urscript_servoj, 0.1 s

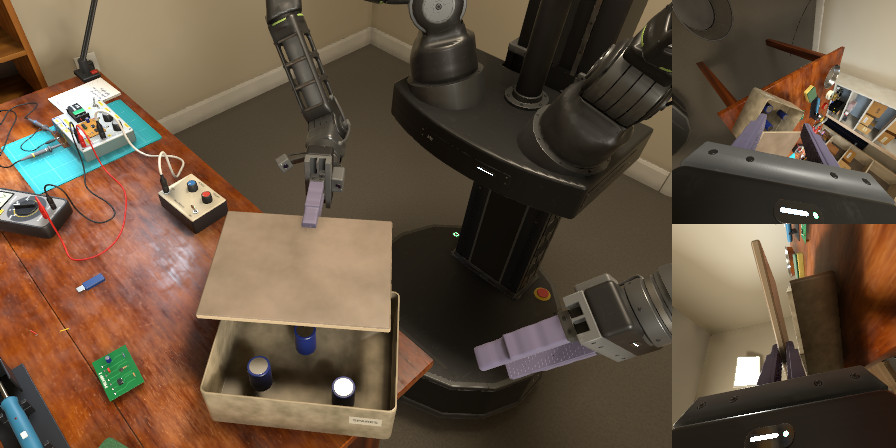R joints 45 56 24 132 116 61 -120, 522 -48 134, 75 66 -1, -1 -1 -100, 10. L joints 12 16 -22 97 44 57 0, 573 340 258, 51 -52 -68, 65 -28 71, 60. Torso joints 532. Camera 905 426 775, -47 -50 -72, -74 68 1
servoj([0.7790, 0.9771, 0.4142, 2.3101, 2.0277, 1.0622, -2.0871]) # right
rq_move(231) # right
servoj([0.2162, 0.2787, -0.3785, 1.6929, 0.7671, 0.9874, 0.0055]) # left
rq_move(116) # left
set_torso([0.532])

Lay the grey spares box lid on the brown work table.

servoj([0.8788, 0.9046, 0.3529, 2.3581, 1.8800, 1.1042, -2.0132]) # right
rq_move(255) # right
servoj([0.2158, 0.2790, -0.3784, 1.6933, 0.7671, 0.9855, 0.0054]) # left
